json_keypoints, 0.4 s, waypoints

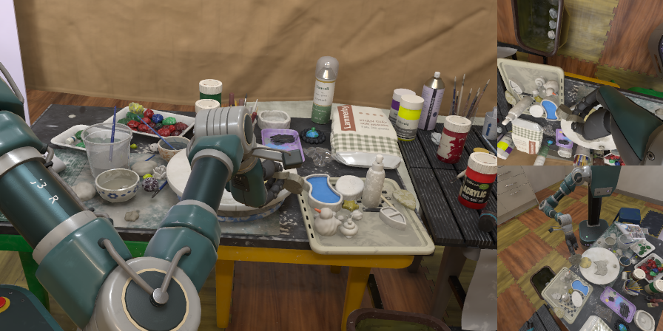R 539 -248 138, 93 28 -26, -24 -8 -97, 6, tips 15 33 125, 24 54 126, 6 54 126, -10 41 64, -21 39 58. Camera -65 -764 604, 63 61 -49, 72 -69 5
{"arm": {"points": [428.0, -281.2, 168.8, 542.2, -246.6, 150.7, 535.8, -248.7, 125.3], "thumb": [14.9, 32.9, 125.2], "index": [23.9, 54.0, 125.8], "middle": [6.4, 54.4, 125.5], "ring": [-9.5, 40.8, 64.1], "little": [-21.4, 39.2, 57.9]}}

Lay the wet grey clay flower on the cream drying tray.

{"arm": {"points": [529.4, -388.5, 157.4, 643.7, -361.0, 131.5, 638.0, -362.5, 112.4], "thumb": [15.0, 37.4, 124.1], "index": [24.0, 52.1, 125.6], "middle": [6.2, 52.2, 124.7], "ring": [-9.5, 40.8, 64.2], "little": [-21.1, 39.0, 57.2]}}
